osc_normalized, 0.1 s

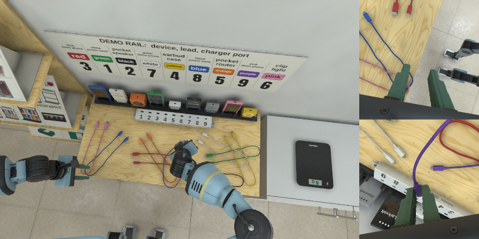R 592 -234 109, 54 -4 -84, -57 72 -40, 11. L 417 159 157, 6 -40 -91, -99 -14 0, 30. Base. Camera 388 -232 1123, 30 4 -95, 12 -99 0

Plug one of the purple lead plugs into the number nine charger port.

[0.032, -0.025, 0.007, -0.100, -0.041, 0.176, 1.00, 0.000, 0.000, 0.000, 0.000, 0.000, 0.000, 0.45, 0.000, 0.000, 0.000]
